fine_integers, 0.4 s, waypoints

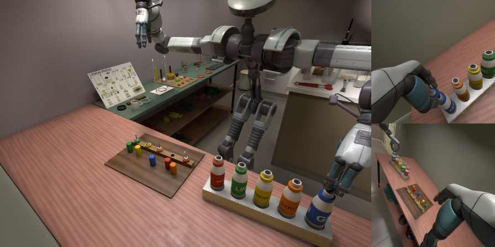R 538 -363 516, 0 0 -100, 74 68 0, 119, tips 21 -14 152, 30 130 154, 6 130 155. L 585 643 245, 2 -2 -100, -99 -17 -2, 26, tips 21 -35 153, 34 -82 155, 9 -82 154. Base. Camera 1130 661 677, -55 -66 -52, -75 66 -4
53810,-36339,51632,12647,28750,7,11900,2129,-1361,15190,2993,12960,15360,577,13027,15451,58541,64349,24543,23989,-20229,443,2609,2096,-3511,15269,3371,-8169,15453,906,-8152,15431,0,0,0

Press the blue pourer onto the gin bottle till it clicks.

53852,-36358,51610,12648,28751,1,11900,2125,-1353,15192,2996,12954,15362,572,13023,15453,58640,64310,22585,23981,-20220,440,1114,2146,-4522,15011,3340,-7714,15343,886,-7705,15290,13,3,0
